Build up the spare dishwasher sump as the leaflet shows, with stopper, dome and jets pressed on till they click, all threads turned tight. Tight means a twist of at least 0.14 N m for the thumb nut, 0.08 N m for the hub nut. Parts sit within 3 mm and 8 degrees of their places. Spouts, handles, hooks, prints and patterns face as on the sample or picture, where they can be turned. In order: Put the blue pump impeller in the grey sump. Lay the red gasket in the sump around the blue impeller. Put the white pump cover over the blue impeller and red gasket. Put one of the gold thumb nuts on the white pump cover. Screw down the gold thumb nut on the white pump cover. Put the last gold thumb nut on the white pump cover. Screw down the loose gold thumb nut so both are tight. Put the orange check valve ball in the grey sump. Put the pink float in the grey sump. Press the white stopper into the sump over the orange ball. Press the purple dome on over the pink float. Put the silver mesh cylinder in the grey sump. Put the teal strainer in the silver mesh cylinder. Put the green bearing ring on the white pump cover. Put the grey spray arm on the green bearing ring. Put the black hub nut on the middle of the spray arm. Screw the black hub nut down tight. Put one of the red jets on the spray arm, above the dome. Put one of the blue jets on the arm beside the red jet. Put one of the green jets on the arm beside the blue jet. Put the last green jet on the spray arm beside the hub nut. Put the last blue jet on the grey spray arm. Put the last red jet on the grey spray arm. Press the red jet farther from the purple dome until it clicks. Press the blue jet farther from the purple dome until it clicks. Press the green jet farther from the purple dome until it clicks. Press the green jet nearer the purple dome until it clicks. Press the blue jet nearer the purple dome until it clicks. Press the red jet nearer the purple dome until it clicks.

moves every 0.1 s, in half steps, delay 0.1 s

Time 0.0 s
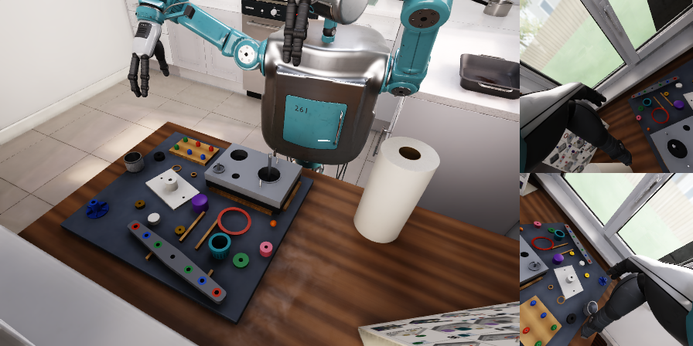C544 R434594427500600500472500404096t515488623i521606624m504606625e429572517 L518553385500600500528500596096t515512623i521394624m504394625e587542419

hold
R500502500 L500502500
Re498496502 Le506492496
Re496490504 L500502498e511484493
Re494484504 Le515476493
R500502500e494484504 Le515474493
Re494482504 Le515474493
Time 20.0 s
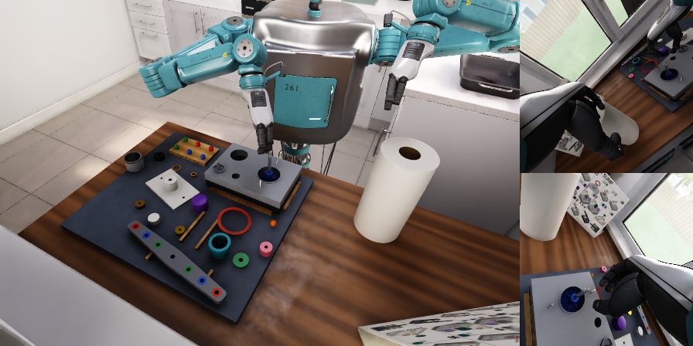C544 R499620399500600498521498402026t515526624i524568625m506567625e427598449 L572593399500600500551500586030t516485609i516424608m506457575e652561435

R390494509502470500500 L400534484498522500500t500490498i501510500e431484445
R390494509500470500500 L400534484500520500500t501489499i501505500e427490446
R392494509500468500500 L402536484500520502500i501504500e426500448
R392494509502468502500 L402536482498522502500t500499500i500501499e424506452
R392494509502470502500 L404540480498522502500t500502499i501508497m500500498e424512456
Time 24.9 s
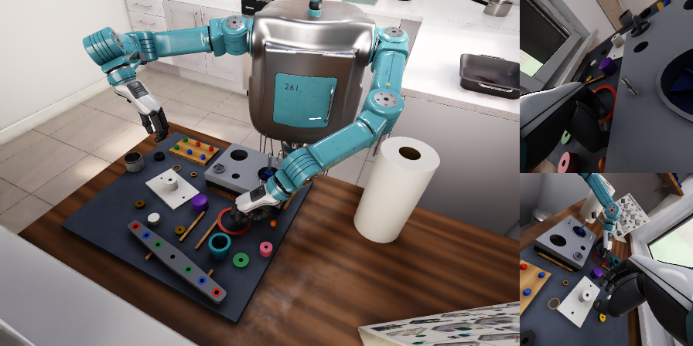C544 R435619405499600499575500434026t515526624i524568625m506567625e408595485 L497662367495600499598505519003t517467606i518442608m506457574e579605412

Li500505500
Lt500497500i500505500
Lt500497500i500505500
L502508500t500499500
L502508500500500500500t500500499i500502499m500500499
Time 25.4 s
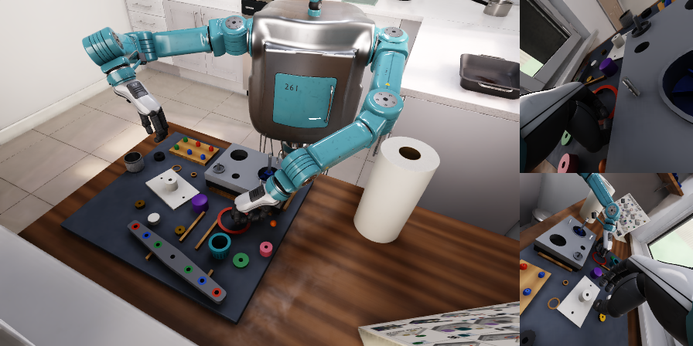C544 R435619405499600499575500434026t515526624i524568625m506567625e408595485 L496662367495600499598505519000t517464606i519446608m506457574e579605412

L502510500t501498498i501503498m500500497
hold
Lt501496499i501503499m500500497
Lt500496499i500504499m500500497
hold
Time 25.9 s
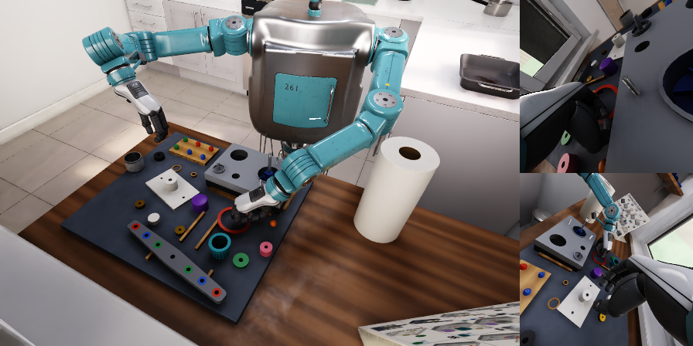C544 R435619405499600499575500434026t515526624i524568625m506567625e408595485 L496662367494600499598506519000t518464606i519447608m507457570e579605412

Lm500500497
hold
L500500500500500500500i501504498m500500497
L502496500
L502492500m500500497
L502482500
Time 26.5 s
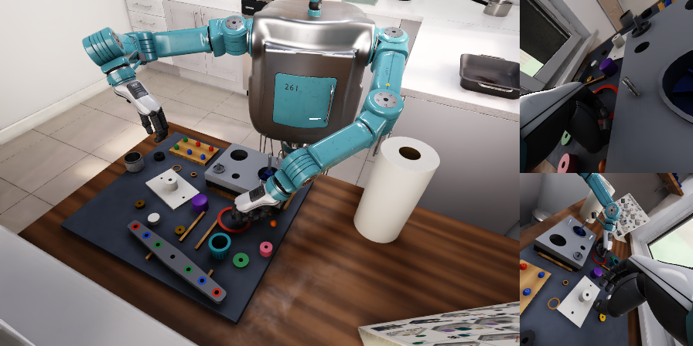C544 R435619405499600500575500434026t515526624i524568625m506567625e408595485 L496661367495600499598506519000t517464606i519447608m507456566e580604412

L500472500
L500452500t501495498m500499498
R500500500 L500434502
L507416509500498500500
L514406519502496500500e539442487
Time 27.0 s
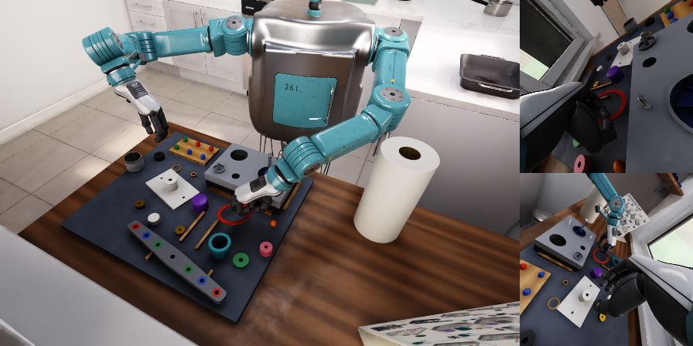C544 R435619405499600500575500434026t515526624i524568625m506567625e408595485 L496652367494600499598506519000t517464606i519447608m507456563e581600410

L527410534502490502500e563438485
L538424549502486502500e581442489
L549442564502484504500e592450495
L554454574504482504500e593454502
L557462580504480504500e587456509
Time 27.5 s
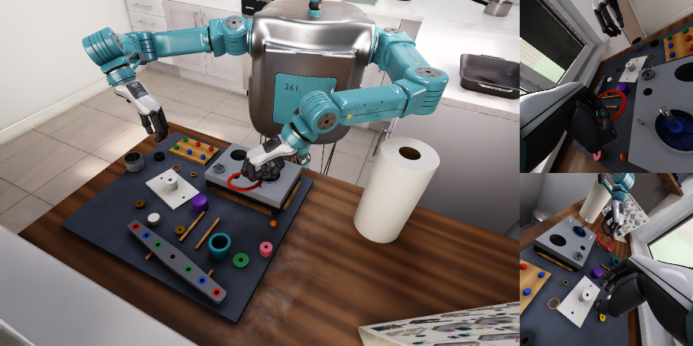C544 R435619405499600500575500434026t515526624i524568625m506567625e408595485 L506629379492600499595507530000t517464606i519447608m507455563e604582407

L557466580504480504500e579462514
L554470576504482504500e570468516
L550476568502484504500e560474517
L536492549502488502500
L522510528502492502500
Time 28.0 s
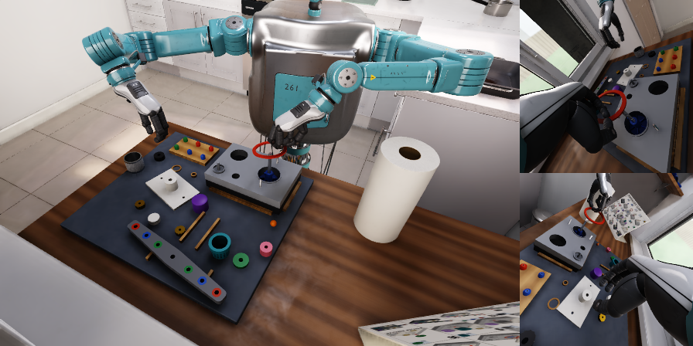C544 R435619405499600500575500434026t515526624i524568625m506567625e408595485 L520621398489599499588511545000t517464606i519447608m507455563e621575411

L509512511
hold
hold
hold
hold
hold
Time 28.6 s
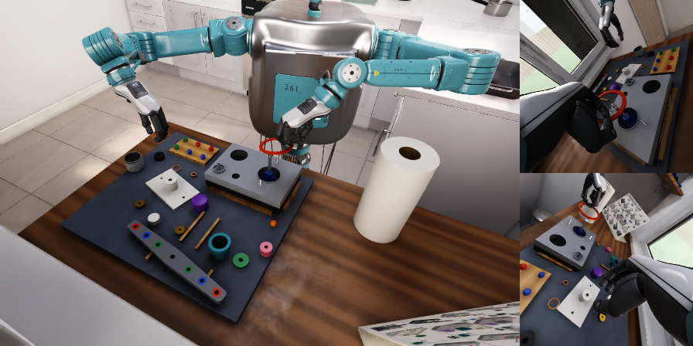C544 R435619405499600500575500434026t515526624i524568625m506567625e408595485 L522623400488599500587511548000t517464606i519447608m507455563e622576411

hold
L502516498504500502500
L504532496508500503500
L504546496508502503500
L504550498506502503500
L502552500
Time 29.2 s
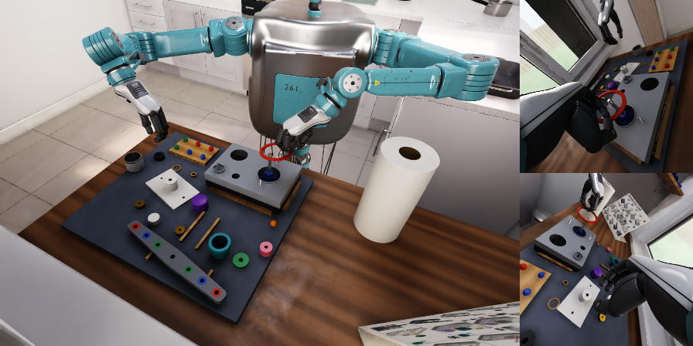C544 R435619405499600500575500434026t515526624i524568625m506567625e408595485 L522630400486599505588510547000t517464606i519447608m507455563e624582411

L502554500
L500552500e498524498
L500548500
L500538500
L500528500
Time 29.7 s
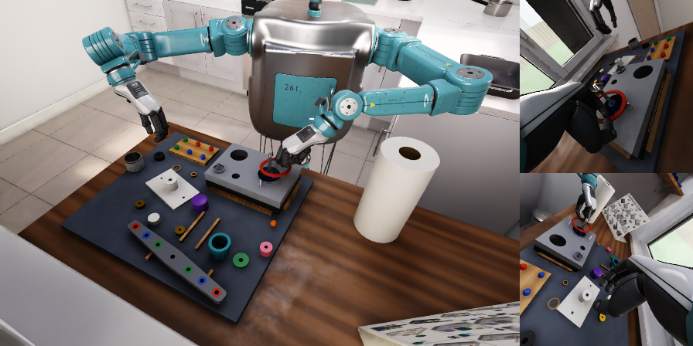C544 R435619405499600500575500434026t515526624i524568625m506567625e408595485 L523642400486599506588510547000t517464606i519447608m507455563e623588410

L500522500
L500518500
L500512500
hold
hold
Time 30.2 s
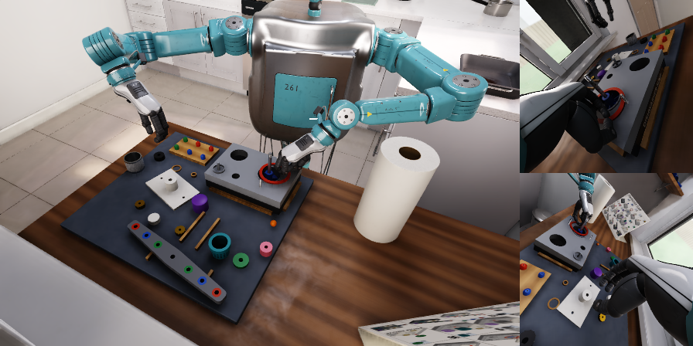C544 R435619405499600500575500434026t515526624i524568625m506567625e408595485 L523648400486599506588510547000t517464606i519447608m507455563e623592410

hold
Lt501498499i500502499
Lt500500499i500501500
Lt500501500i500499500
Lt500502500i500498500
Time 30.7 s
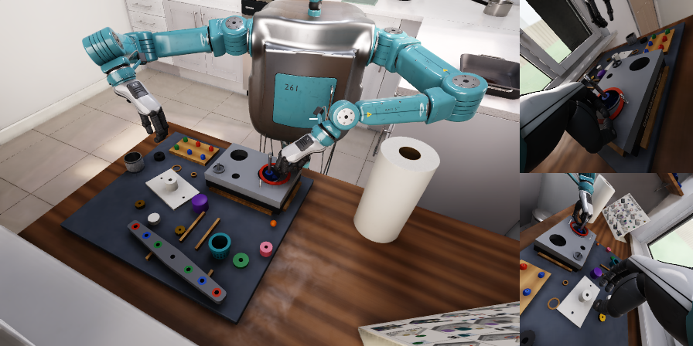C544 R435619405499600500575500434026t515526624i524568625m506567625e408595485 L523648400486599506588510547000t518464606i519447608m507455563e623592410

Lt500503500i500497500
Lt500507501i499490500m500501505
Lt500508501i499489500m500502507
Lt500505501i499491500m500501509
Lt500502500i499496500
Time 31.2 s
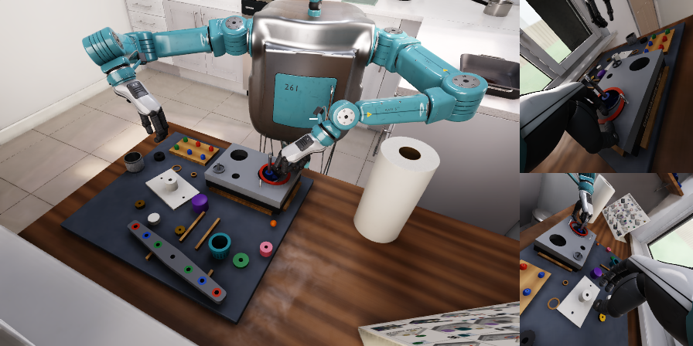C544 R435619405499600500575500434026t515526624i524568625m506567625e408595485 L523648400486599506588510547010t517472606i518436608m507457568e623591410

Lm500499504
hold
hold
L503500488502498502500m500500501
L504498476504498504500
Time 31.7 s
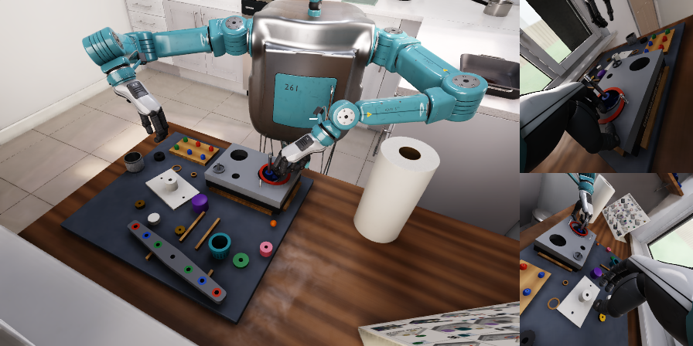C544 R435619405499600500575500434026t515526624i524568625m506567625e408595485 L523648399485599506587510548013t517473606i518434608m507456574e623592410

L498500478
L487500489
L482500497500498500500
L482500499
L484500499500500500500
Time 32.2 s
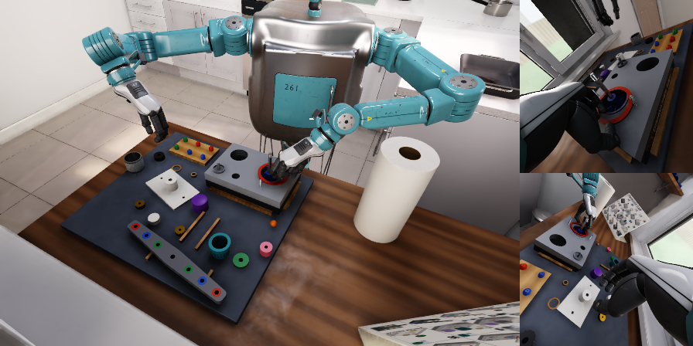C544 R435619405499600500575500434026t515526624i524568625m506567625e408595485 L520648396484598507587510549013t517473606i518434608m507457574e621592410

L484500499
hold
hold
L500500500
hold
hold
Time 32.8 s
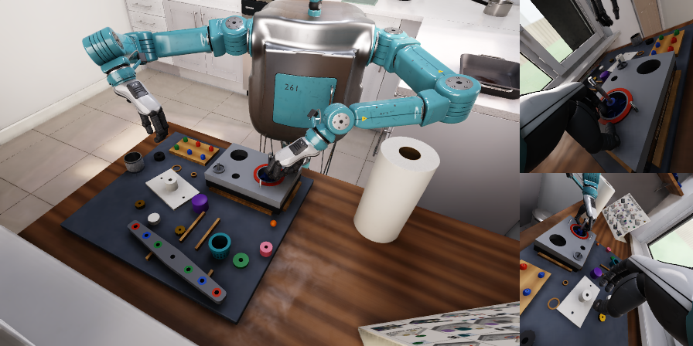C544 R435619405499600500575500434026t515526624i524568625m506567625e408595485 L518648396484598507587510549013t517473606i518434608m507457574e619592409

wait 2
R505516494500494500500t500494500i500506500m500506500 L500482500
R511534485500486498500t500492500i500508500m500508500 L500458500e502468500
R518558474502478498500 L500430498e504452502
R521572466502472500500 L502410500e502444504
R525580464500468500500 L510402503500498498500
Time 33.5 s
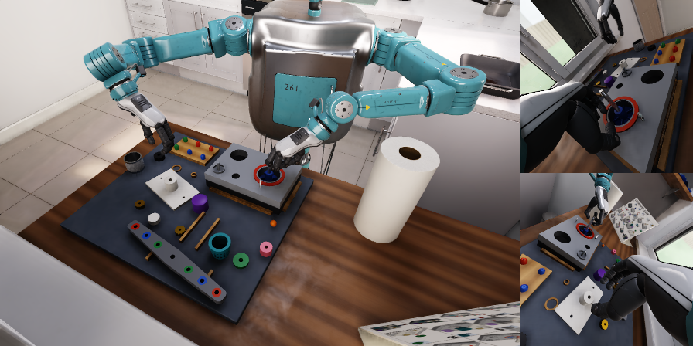C544 R438627401500600500582500443041t515519624i524575625m506575625e410598481 L518637396484598507587511549013t517473606i518434608m507457574e619587409

R523578468500470500500 L525408506500496498500
R516564479500480500500 L555428514500494498500
R507544489500490500500 L584452519498490496500
R502520498 L598464524498488494500e582474542
R502506500e500500500 L598466524500486494500e582474549
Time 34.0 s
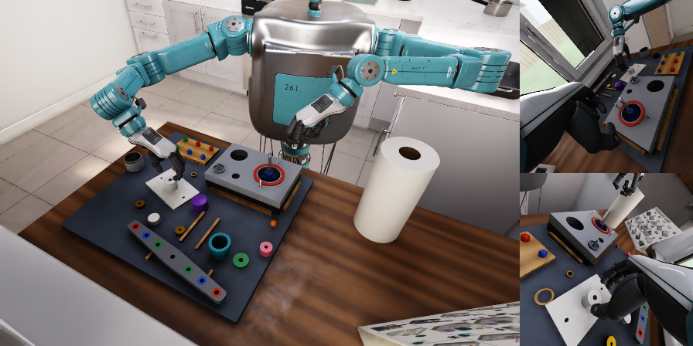C544 R442644395501600501592500460042t515518624i524576625m506575625e414606471 L534617400486599504583509555013t517473606i518434608m507457574e634574416

L598466524500486494500
L600466524500486494500
L600466522499488492500
L600466522499488492500
L598466524499488492500
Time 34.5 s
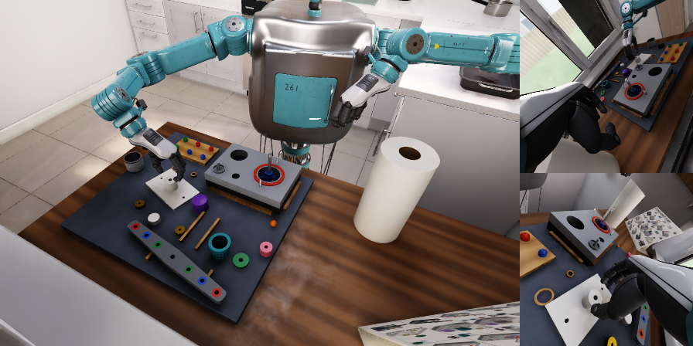C544 R442644395500600500591500460042t515518624i524576625m506575625e414606471 L560608405491600502576506564013t517473606i518434608m507457574e655572432

L598464524500488494500
L600464522502486494500
L600466522502486494500
L598466522501488492500
L598466522499488492500
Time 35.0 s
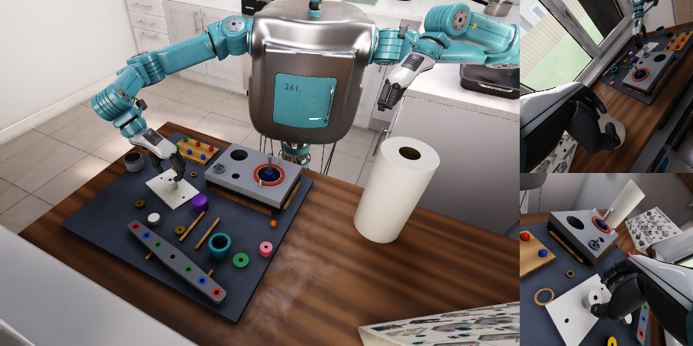C544 R442644395501600500591500459042t515518624i524576625m506575625e414606471 L587599411496600500568503573013t517473606i518434608m507457574e670577452

L596466520500488494500
L588472519502488494500
L563490513502492494500
L539506507502494496500
L516510503
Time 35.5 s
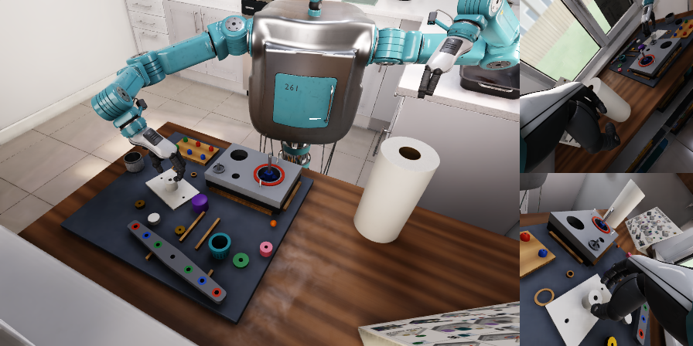C544 R442644395500600500591500459042t515518624i524576625m506575625e414606471 L605594415500600500562500578013t517473606i518434608m507457574e675582464

hold
hold
hold
R500510500
R498522500 L502500500
R498530500
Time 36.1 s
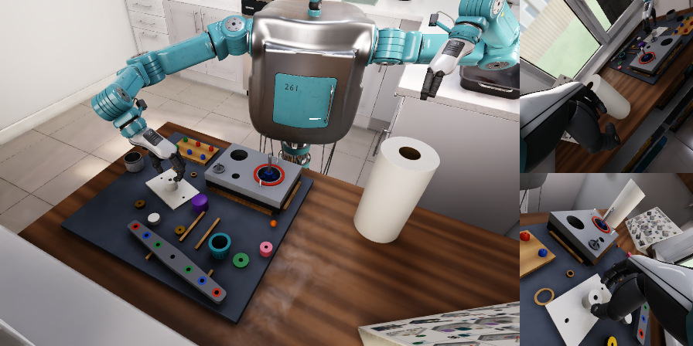C544 R442644395500600500591500459042t515518624i524576625m506575625e414606471 L606595415500600501562499579013t517473606i518434608m507457574e675583466

R500530500498500500500 L500500500
R500526498
R498522500
R498514500
R500506500
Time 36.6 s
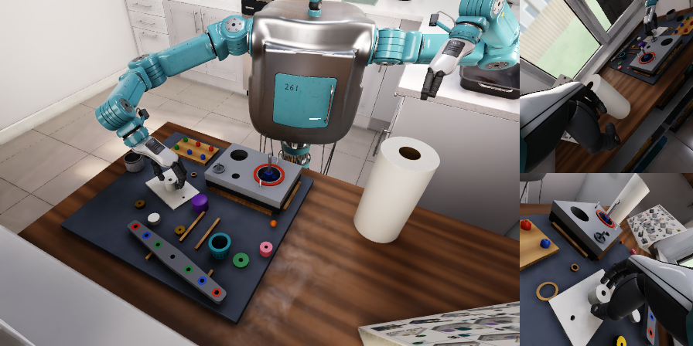C544 R441652395500600500591499459042t515518624i524576625m506575625e415609472 L606595415500600501562499579013t517473606i518434608m507457574e675584466

hold
hold
Rt500506500i500495500m500495500
hold
Ri500495500m500495500
Rt500504500i500495500m500495500
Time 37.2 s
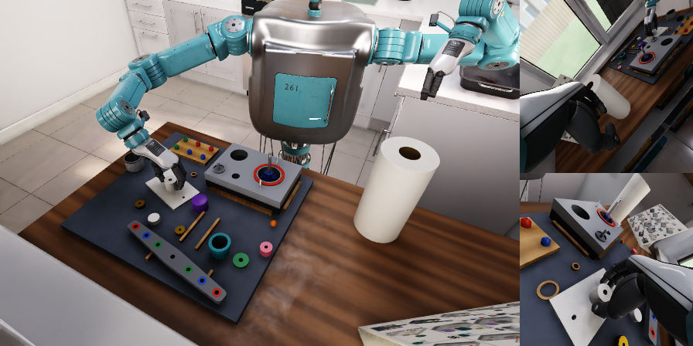C544 R441652395500600499591499459033t515523624i524571625m506571625e415609472 L606595415500600500562499579013t517473606i518434608m507457574e675584466

Rt500504500i500495500m500495500
Rt500504500i500495500m500495500
Rt500504499i499498499m500498499
Rt501514496i499495498m500495497
Rt502523493i498490497m500490496
Rt503525492i498488497m500489496
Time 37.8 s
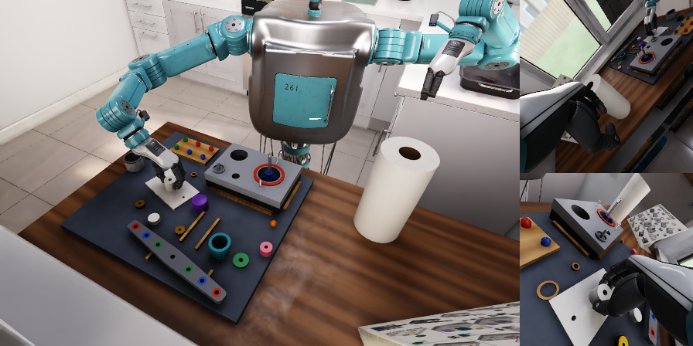C544 R441652395500600499591500459025t515527624i524567625m506567625e415609472 L606595415500600501562499579013t517473606i518434608m507457574e675584466

R500490500i498487497m499488496
R502472500
R510446501500506500500
R524424502500514500500t502524492
R542422503500522500500
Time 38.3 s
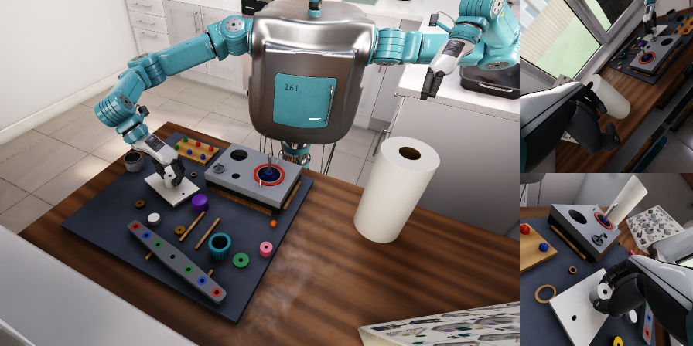C544 R442647395500600500591499458024t515527624i524567625m505565625e414607472 L606595415500600501562499579013t517473606i518434608m507457574e675584466

R558434503500530500500
R566452503500536500500
R568464502500536500500
R569470504500536498500e500486496
R569470504500538498500
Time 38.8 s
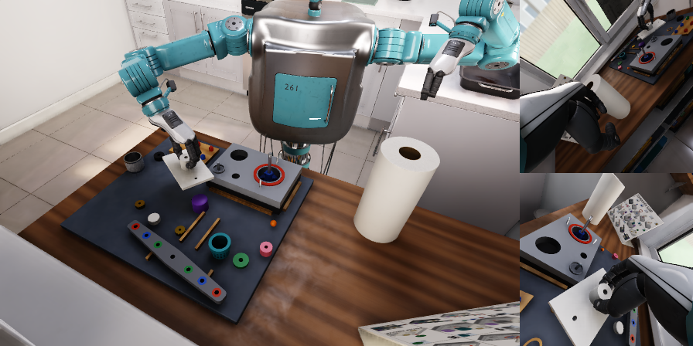C544 R459630395499600500574500433024t515527624i524567625m505565625e413602473 L606595415500600501562499579013t517473606i518434608m507457574e675583466

R567470505500538498500
R569472504500536498500
R568472502500536498500
R568472502500536498500
R569472504500538500500
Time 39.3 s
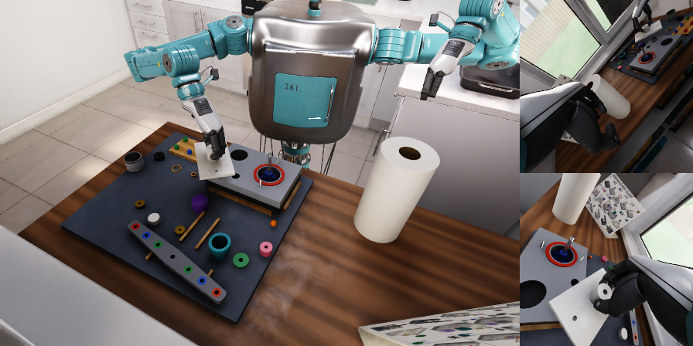C544 R476623396500600499548500412024t515527624i524567625m505566625e417600464 L606595415500600501562499579013t517473606i518434608m507457574e675583466

R569472504502538500500
R569472504502536498500
R569470504500536498500
R567472505500536500500
R568472502500536500500e565462435
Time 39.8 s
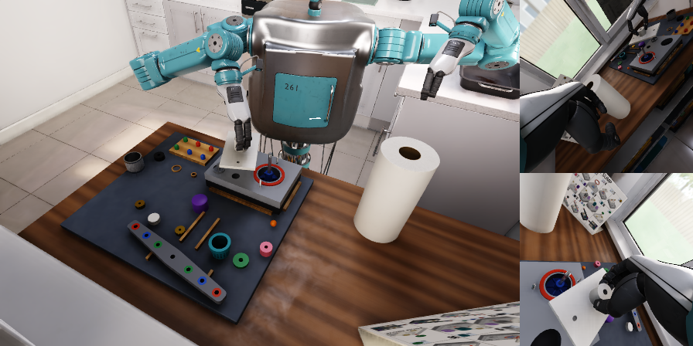C544 R494615397500600500516500401024t515527624i524567625m505566625e430596446 L606595415500600501562499579013t517473606i518434608m507457574e675583466

R566480503500536500500e566448442
R562494503500534500500e561442455
R548514504500526500500e542452473
R526528502500514500500e517470491
R508528501500506498500e502490500
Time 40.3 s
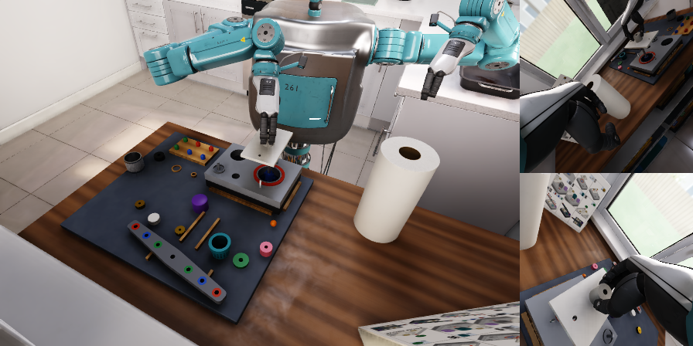C544 R510615398499600500489500401024t515527624i524567625m505566625e443584436 L607595415500600500562499579013t517473606i518434608m507457574e675583466

R500516500
hold
hold
hold
hold
hold
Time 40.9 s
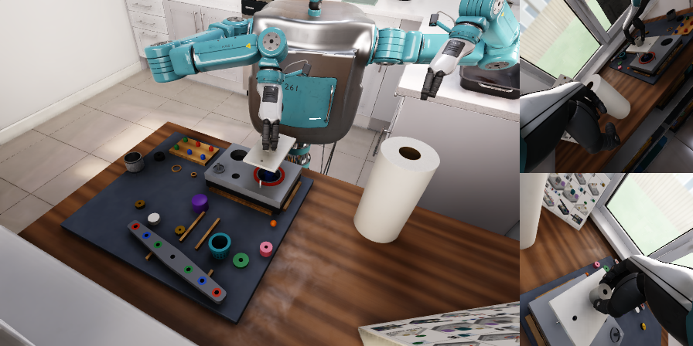C544 R510618398500600500487500401024t515527624i524567625m505566625e442584436 L606595415500600500562499579013t517473606i518434608m507457574e675583466

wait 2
R500502502500502500500
R500502502500504500500
R500504502
R500504500498502498500
R498506500498502498500i498486496
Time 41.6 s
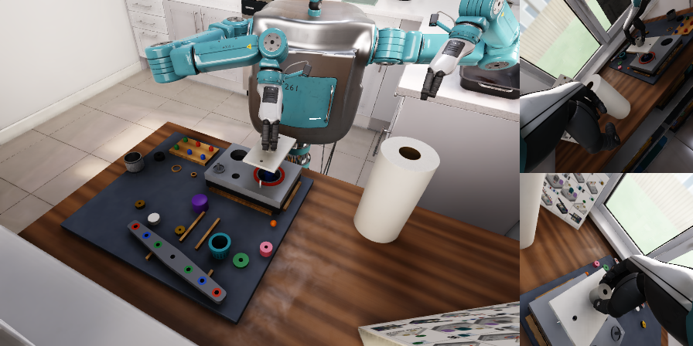C544 R510618398500600500485500401024t515527624i524567625m505566625e442585436 L606595415500600500562499579013t517473606i518434608m507457574e675583466

R498508502
R500510502
R500508500
hold
hold
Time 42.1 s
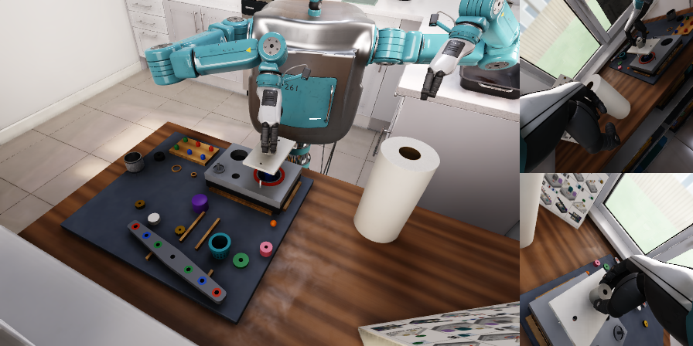C544 R510620398501600499485499401024t514527624i523567625m505565625e442586436 L606595415500600501562499579013t517473606i518434608m507457574e675583466

hold
R500514500500502500500
R500528500
R502538500
R500540500
R500536500
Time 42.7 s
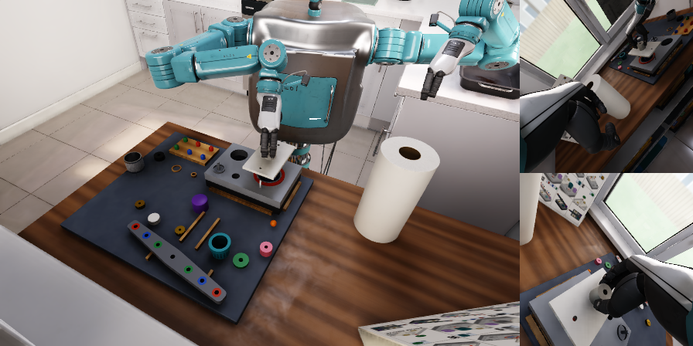C544 R510625398501600499484499401024t514527624i523567625m505565625e442589436 L606595415500600501562499579013t517473606i518434608m507457574e675583466

R500530500
R500516500
hold
hold
R500500500
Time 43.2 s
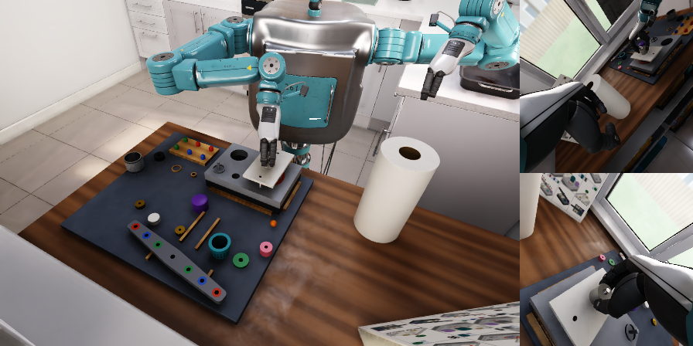C544 R510631398501600499484499401024t514527624i523567625m505565625e441593436 L606595415500600500562499579013t517473606i518434608m507457574e675583466

R500504500500500498500
R500508502
R500510502
R500510500500498500500
R500510500
R500510500
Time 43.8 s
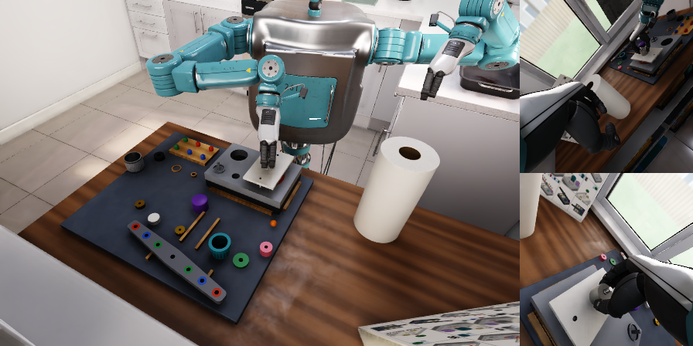C544 R510633398502600499484499401024t514527624i523567625m505565625e441594437 L606595415500600501562499579013t517473606i518434608m507457574e675583466

R500510500
R500510500e500498500
R500510500
R500510500
R500510500
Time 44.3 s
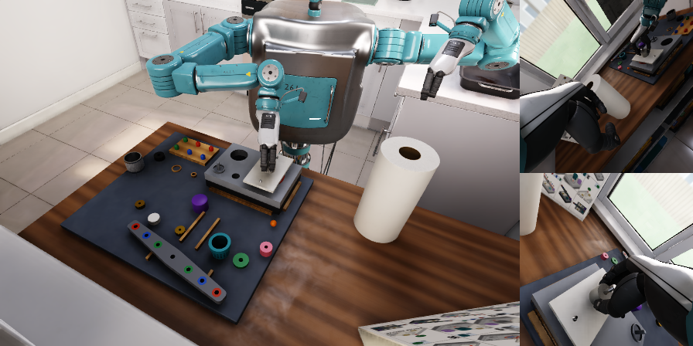C544 R510636398502600499485499401024t514527624i523567625m505565625e440595437 L606595415500600501562499579013t517473606i518434608m507457574e675584466

R500508500
R500506500
hold
hold
Rt502518495i499490497m500492498
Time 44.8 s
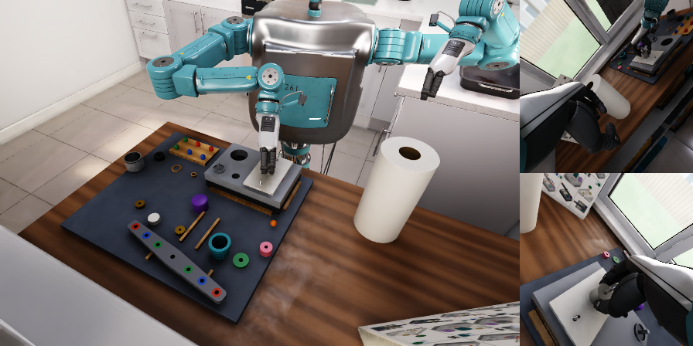C544 R510638398502600499484499401025t514526624i524567625m505566625e440596437 L606595415500600500562499579013t517473606i518434608m507457574e675584466

Rt501506499i500496499m500497499
Rt500499500i500501500m500501500
Rt500499500
Rt500499500i499502500m500502500
Rt500498500i500502500m500502500
Rt500495500i500506500m500506500
Rt501493500m500507500
Rt501495500m501505500
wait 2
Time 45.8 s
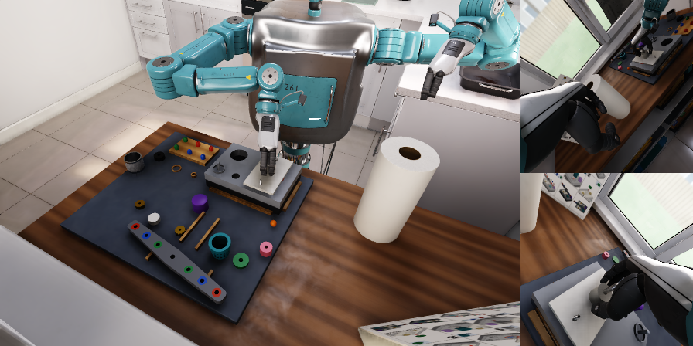C544 R510638398502600499485499401040t515519624i524574626m506574625e440596437 L606595415500600501562499579013t517473606i518434608m507457574e675584466

hold
hold
R500482500t500501500i500499500m500499500
R500460500
R500434502
R496422498500502500500
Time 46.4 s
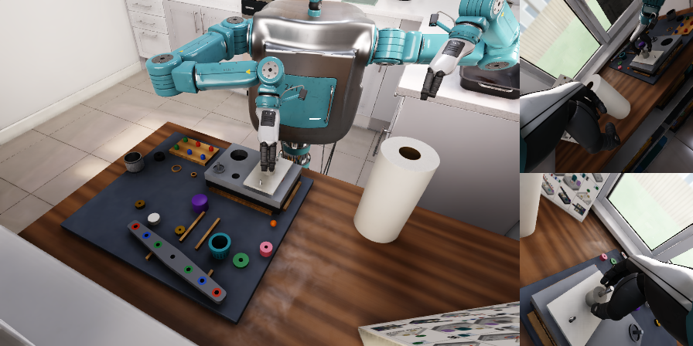C544 R510630398502600499484499401039t515519624i524574626m506574625e441592437 L606595415500600501562499579013t517473606i518434608m507457574e675584466

R474442482500510500500
R451474464500516500500
R434508449500522502500e473498518
R427528444500526502500
R423538444500526500500
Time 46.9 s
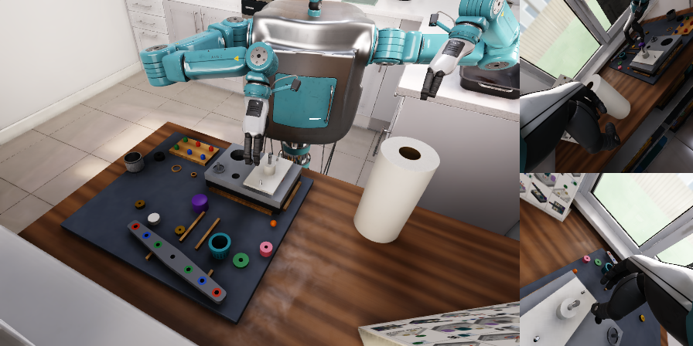C544 R499624390501600499472499404039t515519624i524574626m506574625e438588439 L606595415500600500562499579013t517473606i518434608m507457574e675584466

R423540444500526500500
R423542444500526502500
R423540444500526502500
R425540444500526500500
R423538444498526500500e498510502
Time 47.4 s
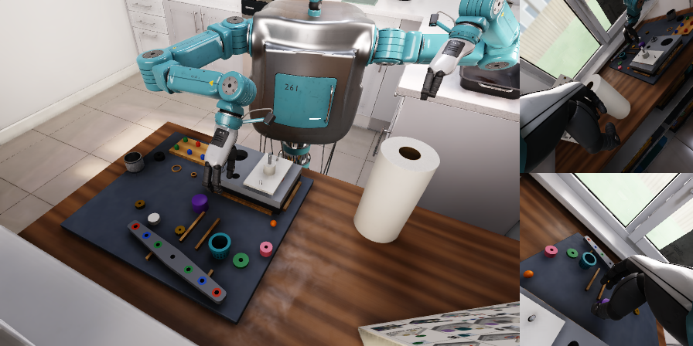C544 R479635375501600499450500414039t515519624i524574626m506574625e433594443 L606595415500600500562500579013t517473606i518434608m507457574e675584466

R423540444500526502500e504508498
R425538442500526502500
R429538446500524500500
R436536453498522500500
R457534467498516502500
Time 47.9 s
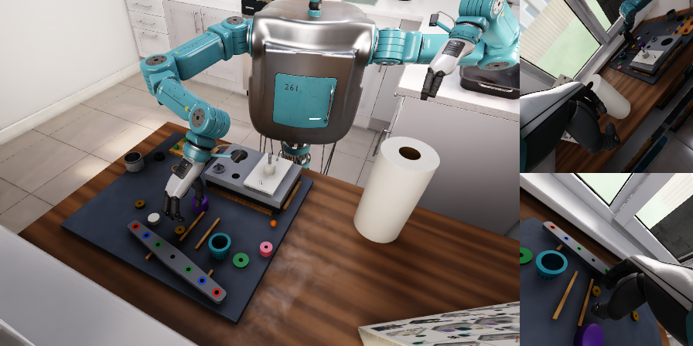C544 R457646360500600500430500429039t515519624i524574626m506574625e435598441 L606595415500600500562499579013t517473606i518434608m507457574e675584466

R481532484
R494520495
hold
hold
hold
hold
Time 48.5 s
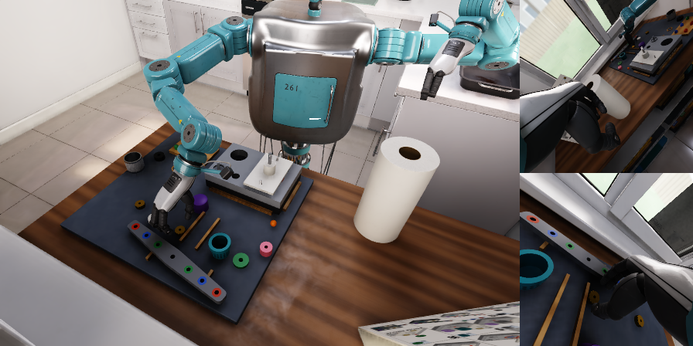C544 R454650358499600499428499431039t515519624i524574626m506574625e437600440 L606595415500600500562499579013t517473606i518434608m507457574e675584466

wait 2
R500512498500502498500t500501500i500499500
R502526498t500507499i500496499m500497499
R502532498t500502500i500497500m500498500
R502528498502500500500t500504500i500498500m500498500
R500516500t501512498i499494499m500494499
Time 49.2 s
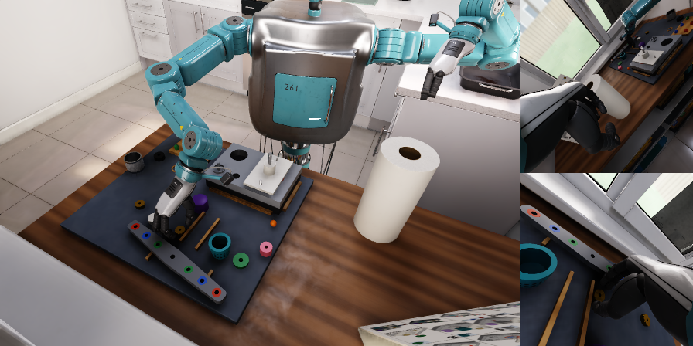C544 R454656358500600500427500432033t515523624i524571625m506572625e438602440 L606595415500600501562499579013t517473606i518434608m507457574e675584466

Rt500502500i500498500m500499500
Rt500497500i500501500
Rt500494501
hold
Rt500503500i500496500m500496500
Rt500504500
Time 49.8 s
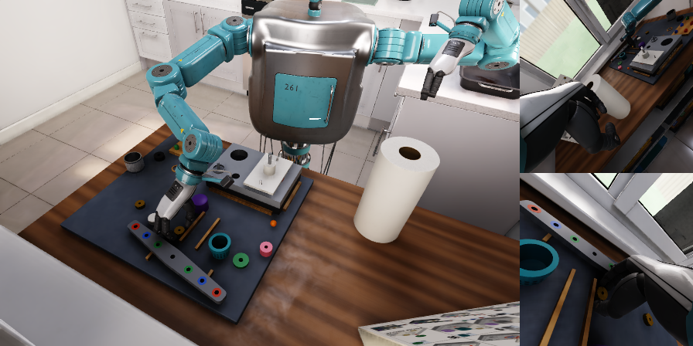C544 R454657358500600500427501432031t515524624i523570625m506570625e438603440 L606595415500600500562499579013t517473606i518434608m507457574e675584466

Rt500504500m500495500
Rt500503500i500496500m500495500
Rt500503500i500496500m500495500
Rt500499500i500496500m500501500
Rt500501500i501500500m500499500
